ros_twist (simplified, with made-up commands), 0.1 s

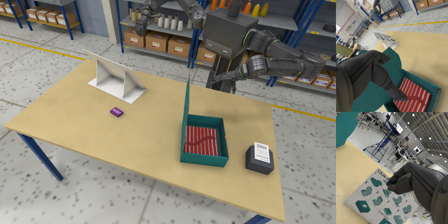R 403 -417 385, 29 11 -95, 89 33 31, 0, tips 9 35 104, 18 40 105, 3 43 106, -11 42 102, -23 44 92. L 440 229 350, 0 -3 -100, -13 99 -3, 81, tips 12 17 100, 18 -95 102, 3 -96 102, -11 -96 99, -23 -93 82. Base. Camera 1188 488 906, -54 -43 -72, -68 73 7

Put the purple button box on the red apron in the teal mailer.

right_twist: {linear: {x: 0.004, y: 0.016, z: 0.004}, angular: {x: 0.00, y: 0.00, z: 0.00}}
right_gripper: {position: 0.000}
right_thumb: {thumb_x: 0.000, thumb_y: 0.000, thumb_z: 0.000}
right_index: {index_x: 0.000, index_y: 0.000, index_z: 0.000}
right_middle: {middle_x: 0.000, middle_y: 0.000, middle_z: 0.000}
right_ring: {ring_x: 0.000, ring_y: 0.000, ring_z: 0.000}
right_little: {little_x: 0.000, little_y: 0.000, little_z: 0.000}
left_twist: {linear: {x: 0.003, y: 0.014, z: -0.004}, angular: {x: 0.00, y: 0.00, z: 0.00}}
left_gripper: {position: 0.081}
left_thumb: {thumb_x: 0.000, thumb_y: 0.000, thumb_z: 0.000}
left_index: {index_x: 0.000, index_y: 0.000, index_z: 0.000}
left_middle: {middle_x: 0.000, middle_y: 0.000, middle_z: 0.000}
left_ring: {ring_x: 0.000, ring_y: 0.000, ring_z: 0.000}
left_little: {little_x: 0.000, little_y: 0.000, little_z: 0.000}
cmd_vel: {linear: {x: -0.040, y: -0.120}, angular: {z: 0.00}}
